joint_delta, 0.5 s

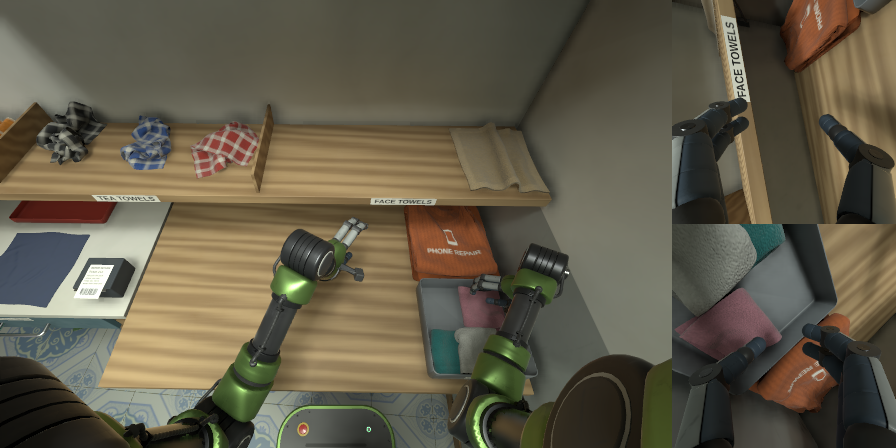R joints 34 4 98 -13 -99 -95, 447 -417 145, 26 38 -89, 44 77 46, 40, tips 0 -29 145, 12 28 146, -12 28 147. L joints -30 -1 123 2 -101 -4, 512 -44 324, 72 -50 -47, -39 27 -88, 79, tips 0 49 146, 12 -48 147, -12 -47 147. Torso joints 772. Base. Head 0 54. Camera 106 -1 968, 58 0 -81, 0 -100 0

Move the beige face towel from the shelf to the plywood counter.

R548451596632440674499t500500500i500500500m500499499 L396624389461492589501t500500500i500500500m500500500 B500500500 E500500
